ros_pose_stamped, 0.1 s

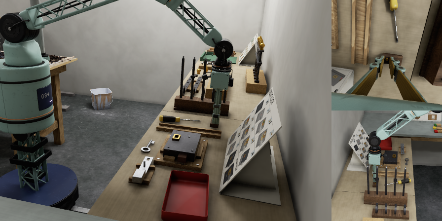R 1023 67 804, 0 0 -100, -1 100 0, 20. Base. Camera 1087 -1349 1362, -20 91 -35, 97 23 4
pose: {position: {x: 1.0233, y: 0.0668, z: 0.8044}, orientation: {x: 0.003, y: -1.000, z: 0.000, w: 0.001}}
gripper: {position: 0.0198}
base: {forward: 0.0000, left: 0.0000, turn_left: 0.000}

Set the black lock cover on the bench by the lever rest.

pose: {position: {x: 1.0233, y: 0.0668, z: 0.8124}, orientation: {x: 0.003, y: -1.000, z: 0.000, w: 0.001}}
gripper: {position: 0.0249}
